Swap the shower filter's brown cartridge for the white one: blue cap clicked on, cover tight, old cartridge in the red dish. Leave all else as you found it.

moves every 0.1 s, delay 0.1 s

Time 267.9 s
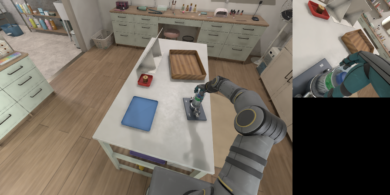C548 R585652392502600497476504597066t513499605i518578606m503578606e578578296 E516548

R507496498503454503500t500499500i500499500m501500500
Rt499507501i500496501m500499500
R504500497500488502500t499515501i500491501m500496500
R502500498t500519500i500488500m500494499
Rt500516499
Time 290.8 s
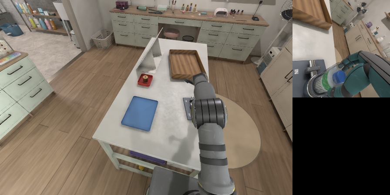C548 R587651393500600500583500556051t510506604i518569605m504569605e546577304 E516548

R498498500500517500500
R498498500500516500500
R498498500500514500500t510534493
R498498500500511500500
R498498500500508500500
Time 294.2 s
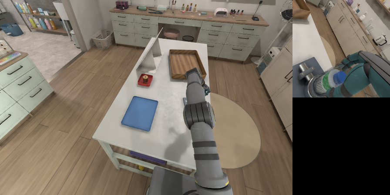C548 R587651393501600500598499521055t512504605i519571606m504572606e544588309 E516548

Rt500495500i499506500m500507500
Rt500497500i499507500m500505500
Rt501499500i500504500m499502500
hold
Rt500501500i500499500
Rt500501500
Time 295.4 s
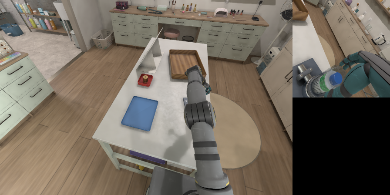C548 R587647393501600500598499521067t513499605i518579606m503579606e544587309 E516548

R493464471517500504500
R490464458519500504500
R487465448519500505500
R485468442518500504500
R484471439517500505500
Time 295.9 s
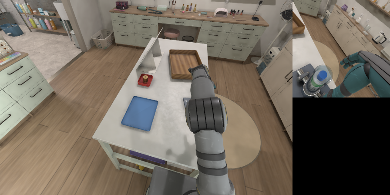C548 R585632383497598520598499521075t513495605i518583606m503583606e538565294 E516548

R485476442515500504500
R487481450513500505500
R491490467
R496496482504500502500
hold
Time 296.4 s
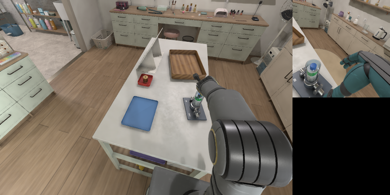C548 R579622364492591540598500521075t513495605i518583606m503583606e539549267 E516548

hold
hold
hold
hold
hold
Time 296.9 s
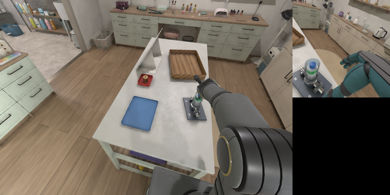C548 R578622362492591541598500521075t513495605i518583606m503583606e541548265 E516548

hold
hold
hold
hold
hold
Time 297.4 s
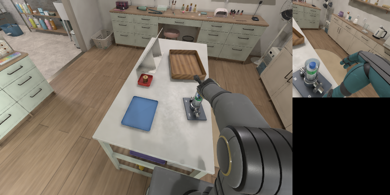C548 R578622362492591541598500521075t513495605i518583606m503583606e541548265 E516548

done
